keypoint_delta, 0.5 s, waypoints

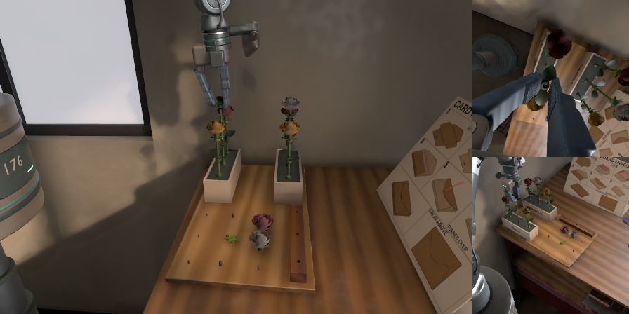R -41 232 854, 5 100 3, 100 -5 -5, 16. Base. Camera 1302, -2 41 91, 100 4 0

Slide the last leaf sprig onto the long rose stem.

R499517494510500510501499510 B500500500
